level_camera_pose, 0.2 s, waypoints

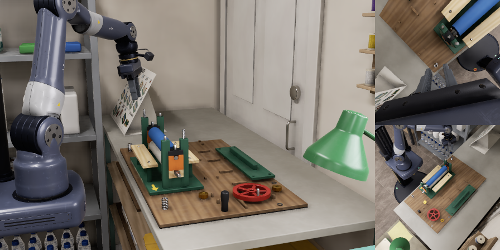R -188 298 1613, 14 99 4, -16 6 -99, 30. Base. Camera 1415, 0 25 97, 100 1 0
R453574653514599504484506401030 B500500500

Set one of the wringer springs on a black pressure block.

R448585660505600502465503406030
